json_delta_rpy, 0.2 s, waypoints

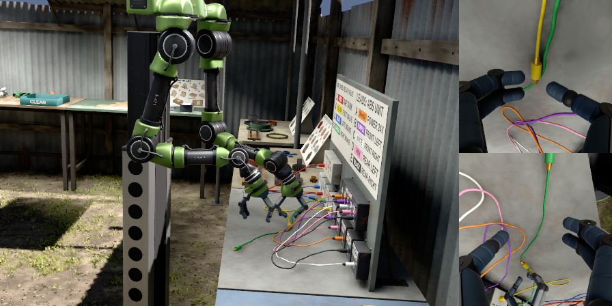R 379 -145 110, 4 16 -99, -98 21 0, 70, tips 0 -44 144, 12 43 145, -12 43 145. L 479 64 43, 3 -15 -99, 98 17 0, 25, tips 0 21 130, 12 -20 131, -12 -20 131. Base. Camera 680 -1820 766, -23 94 -24, 97 25 5

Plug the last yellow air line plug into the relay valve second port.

{"right": {"position": {"x": 0.4, "y": -0.1, "z": -0.1}, "thumb": {"thumb_x": 0.0, "thumb_y": 0.6, "thumb_z": -0.1}, "index": {"index_x": 0.0, "index_y": -0.1, "index_z": 0.1}, "middle": {"middle_x": 0.0, "middle_y": 0.1, "middle_z": 0.0}}, "left": {"position": {"x": -0.5, "y": -0.8, "z": -3.0}, "rotation": {"roll": 0.0, "pitch": 0.1, "yaw": -0.5}, "thumb": {"thumb_x": 0.0, "thumb_y": 0.1, "thumb_z": -0.1}, "index": {"index_x": 0.0, "index_y": 0.3, "index_z": -0.1}, "middle": {"middle_x": 0.0, "middle_y": -0.6, "middle_z": 0.2}}, "base": {"forward": -0.2, "left": -0.1, "turn_left": 0.0}}
